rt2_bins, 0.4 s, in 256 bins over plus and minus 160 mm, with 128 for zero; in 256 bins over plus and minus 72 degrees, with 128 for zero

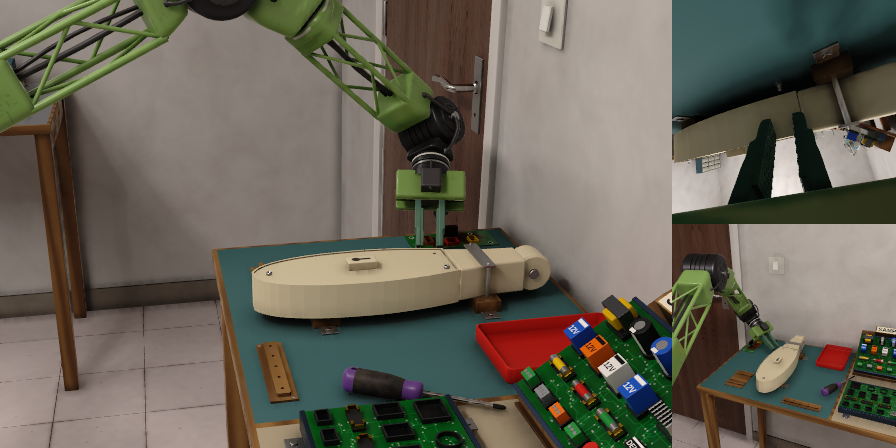R 982 30 858, -21 -76 -61, 96 -27 1, 20. Base. Camera 583 -1248 1414, 18 92 -36, 98 -19 0

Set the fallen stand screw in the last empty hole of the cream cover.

0 129 136 112 120 131 130 206 128 128 128
